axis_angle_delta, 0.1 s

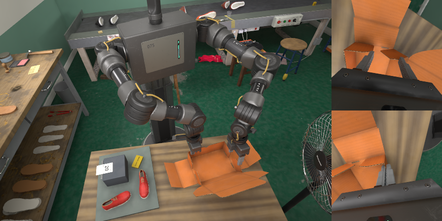R 473 -10 61, 0 0 -100, -99 11 0, 1. L 596 160 88, 12 -2 -99, 99 -11 12, 69. Base. Camera 929 -266 919, -67 20 -72, 36 93 -8

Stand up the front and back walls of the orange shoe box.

right position: 0.0 0.0 -0.4; rotation: -0.20 0.37 -0.91 0.4; gripper: 0.0
left position: -1.9 0.1 -0.5; rotation: 0.13 0.99 0.00 6.7; gripper: 7.8
base: 0.0 0.0 0.0
